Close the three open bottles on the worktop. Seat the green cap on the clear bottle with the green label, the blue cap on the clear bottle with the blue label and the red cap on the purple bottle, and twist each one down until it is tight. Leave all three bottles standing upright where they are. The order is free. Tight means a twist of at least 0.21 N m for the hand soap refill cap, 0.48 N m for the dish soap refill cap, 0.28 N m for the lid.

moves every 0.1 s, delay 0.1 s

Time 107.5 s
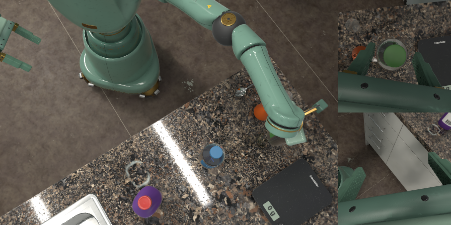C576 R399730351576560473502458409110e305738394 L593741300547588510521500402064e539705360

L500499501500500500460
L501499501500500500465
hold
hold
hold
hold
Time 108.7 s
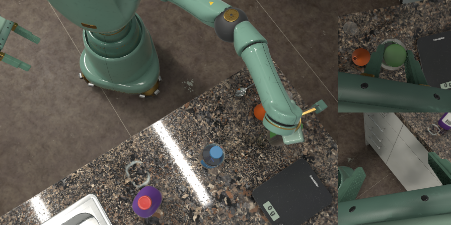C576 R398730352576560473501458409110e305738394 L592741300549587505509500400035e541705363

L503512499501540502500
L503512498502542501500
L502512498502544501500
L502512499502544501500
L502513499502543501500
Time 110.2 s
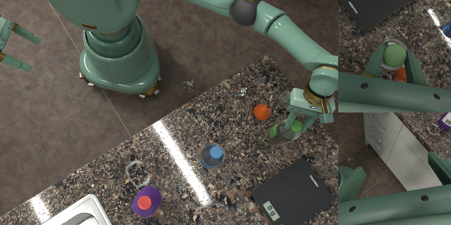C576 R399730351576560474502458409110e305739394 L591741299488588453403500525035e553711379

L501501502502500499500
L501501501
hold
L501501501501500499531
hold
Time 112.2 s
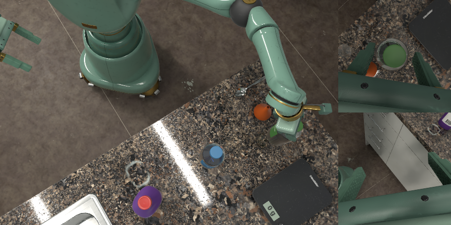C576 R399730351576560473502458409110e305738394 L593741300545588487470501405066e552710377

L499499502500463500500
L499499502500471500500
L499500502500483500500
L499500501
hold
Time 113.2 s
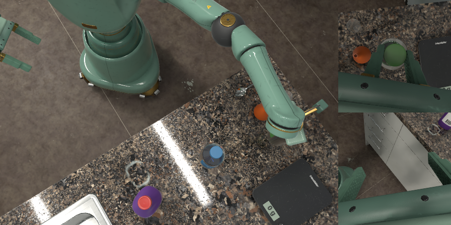C576 R398730351576560473501458409110e305738394 L593741301546588511521501402035e538705360

L501500501500500500490
L501501501500500500490
L501505500
L502510499500502500500
L503511499500511500500
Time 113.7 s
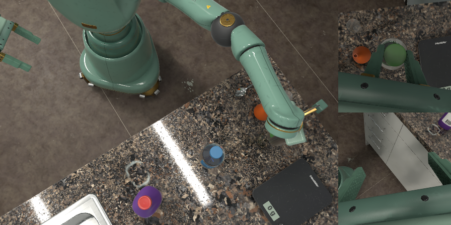C576 R398730352576560473501458409110e305738394 L593741300547587511521501402035e538705360

L503512499501522501500
L504513498501533502500
L503513498501540502500
L503513498501542502500
L503513498501543502500
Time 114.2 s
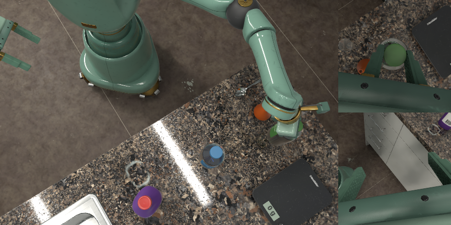C576 R398730352576560473501458409110e305738394 L592741300547587486468502405035e550708374

L503513498501542502500
L502513498502543502500
L502513498502542502500
L502513499502543501500
L501513499503543501500
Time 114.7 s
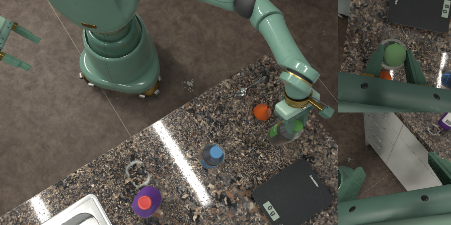C576 R398730352576560473501458409110e305738394 L592741299522588457410501456035e557716387

L501513499503542501500
L501513499503536500500
L501512500503529500500
L501507500503516500500
L501502501
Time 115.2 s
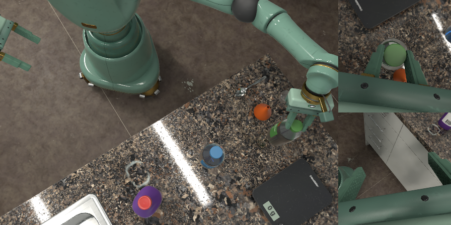C576 R398730352576560473501458409110e305738394 L591741299491587452402501519035e555713382

L501501501
L500501502502501499500
L500501502
hold
hold
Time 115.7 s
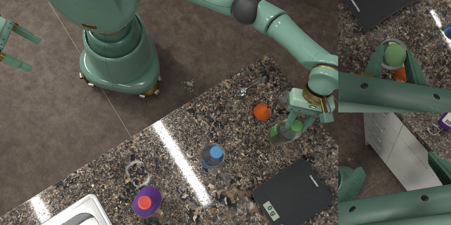C576 R398730351576560473502458409110e305738394 L591741299490588453402500522035e554711380

R511498492501503498500 L492490504
R524496483503506497500 L481478508
R536500475504509495500 L470465510500500500500
R542506469505511494500 L463457512
R545509467505512493500 L459454513500499501500
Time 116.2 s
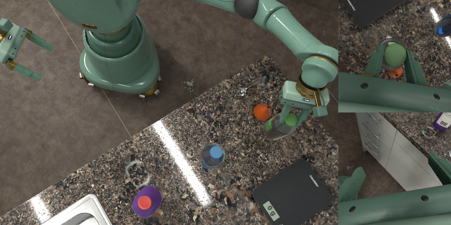C576 R410730343576557469490463408110e312739386 L583731303492589455402502521035e557712385

R546511466504512492500 L457455512
R545513467504511491500 L456459512
R546515467505511491500 L454460511
R545517467505511491500e546521485 L452462510
R544518468504511491500 L450466509499500501500
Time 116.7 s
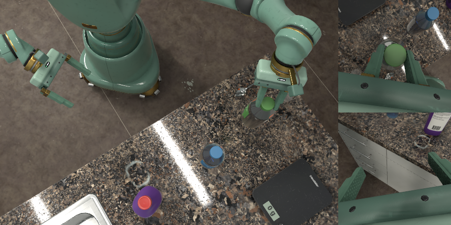C576 R438738323577549459465477409110e338747371 L557708309492589455402501520035e556708386

R544521469504511490500 L445471508
R543523470505510490500 L443478506500500500500
R541525470505510490500 L442488501500500500500
R540527471504510490500 L440497497e492489489
R533524476503508491500 L442507494500500501500
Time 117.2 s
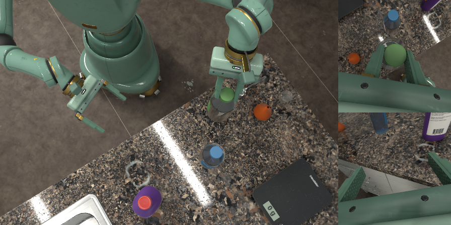C576 R461751306576540449447494415110e363758370 L528700309493589454402502519035e553702381

R525519482503506493500 L443514491
R513512490 L444521488
L448524487499500501500
L450527486
L451528484
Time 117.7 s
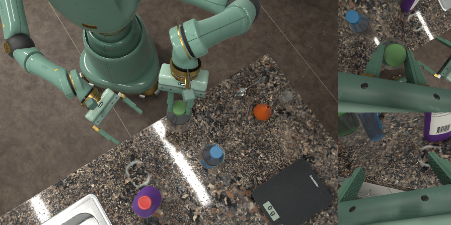C576 R468756301576537447443500418110e372760372 L502711303493589454402501517035e548702373

R500499501 L453531483500500500500
L456532483
L462528486499500501500
L471521489
L484510495
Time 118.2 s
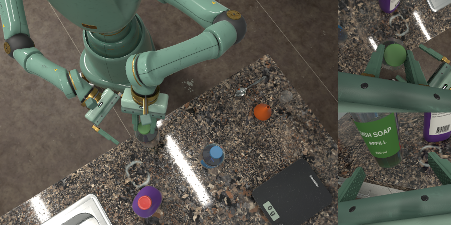C576 R467756301576537446442500418110e372760372 L480728294493589455401501517035e539704361

L494502499
hold
hold
hold
hold
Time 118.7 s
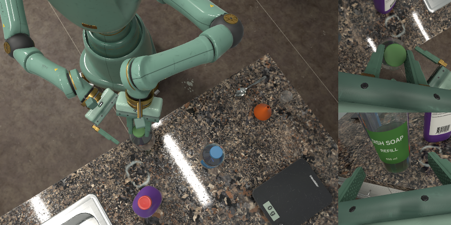C576 R468756301576537446442500418110e372760372 L478730293493589454401501517035e537705358

hold
hold
hold
R507499496e503491495
R515499490e509482491
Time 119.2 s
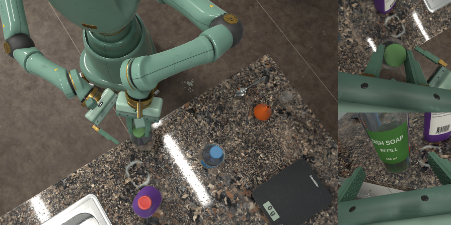C576 R468756301576537446442500418110e372760372 L478730293493589454401501517035e537705358

R523499485e517475490
R526499482e524472491
R523499484e524474494
R517499488500501499500e521481497
R509498493e514490500
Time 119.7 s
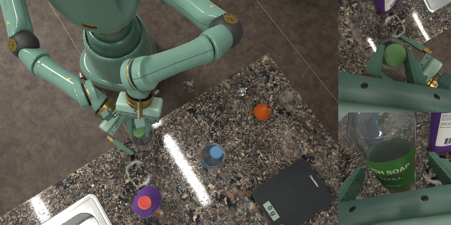C576 R481756292576536446442501418110e384746368 L478729293493589454401501517035e537705358

R503499498
hold
hold
R500499501499500500460
R500499501499500500460
